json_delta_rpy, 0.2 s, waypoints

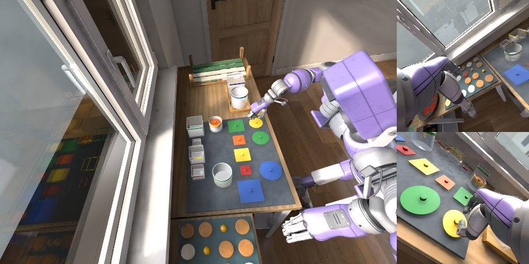R 364 -374 45, 4 0 -100, 100 9 4, 9, tips 17 30 107, 18 64 108, 6 43 74, -10 40 65. L 407 271 338, 0 0 -100, -100 0 0, 96, tips 15 12 123, 21 -106 124, 4 -106 125, -13 -107 122. Base. Camera 626 380 915, 8 -63 -77, -99 5 -13

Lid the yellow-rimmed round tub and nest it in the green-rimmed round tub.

{"right": {"position": {"x": 0.1, "y": -0.1, "z": -2.5}, "rotation": {"roll": 0.0, "pitch": 0.1, "yaw": 0.0}, "thumb": {"thumb_x": 0.1, "thumb_y": -0.9, "thumb_z": 0.9}, "index": {"index_x": -0.1, "index_y": -0.4, "index_z": -0.2}, "middle": {"middle_x": -0.1, "middle_y": 0.2, "middle_z": 0.3}, "ring": {"ring_x": 0.0, "ring_y": 0.4, "ring_z": -0.4}}, "left": {"position": {"x": 0.1, "y": -0.2, "z": 0.1}}, "base": {"forward": 0.1, "left": 0.1, "turn_left": 0.0}}
